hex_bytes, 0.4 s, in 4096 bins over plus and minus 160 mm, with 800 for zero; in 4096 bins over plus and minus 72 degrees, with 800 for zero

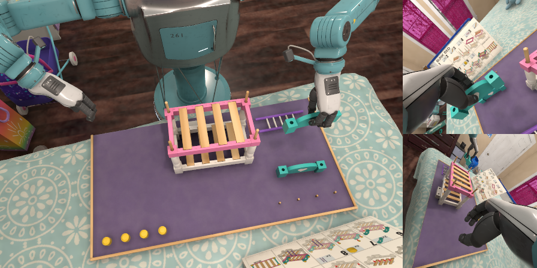R -341 612 379, 0 100 0, 90 1 -43, 32, tips 15 23 124, 24 70 125, 7 70 126. L 278 635 363, 0 100 0, -22 0 98, 7, tips 15 -36 124, 24 -58 125, 6 -57 125. Base. Camera 876, -3 89 45, 100 3 0

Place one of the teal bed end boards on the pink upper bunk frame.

800800800800800800AAB800800800800800800800800800C5C8DA66E806804A64FFF7F680F807800800800800800800800800800
